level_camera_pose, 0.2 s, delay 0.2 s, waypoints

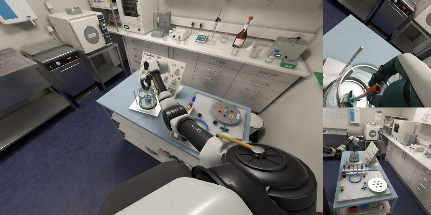R -112 512 613, -5 100 0, -85 -5 52, 9, tips 16 34 124, 24 56 126, 7 60 125, -10 43 56, -22 42 51. Base. Head -25 50. Camera 688, 0 77 64, 100 0 0
R472628403495600500415495552009t500500500i500500500m500500500r500500500l500500500 B500500500 E500500

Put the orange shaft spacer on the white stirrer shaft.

R472632403495600500415496552000t502509498i498493498m500497499l501499501 E501500
